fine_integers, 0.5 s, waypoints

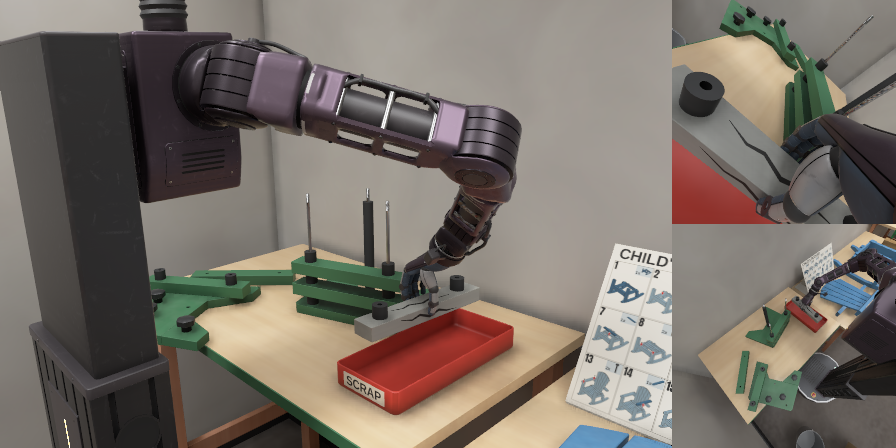R 431 -148 861, -1 0 -100, 8 100 0, 43, tips 13 10 105, 18 65 105, 4 66 106, -10 66 102, -23 66 92. Base. Camera -337 -806 1290, 63 73 -26, 75 -66 -4
43147,-14805,86119,-1179,-31327,-59,4331,1287,979,10460,1801,6548,10532,356,6593,10582,-989,6596,10204,-2297,6558,9189,0,0,0

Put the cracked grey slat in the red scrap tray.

42965,-16372,82755,260,-31437,38,2828,1254,2721,10237,1767,5614,10399,369,6116,10508,-965,6322,10152,-2302,6512,9192,-21,11,2
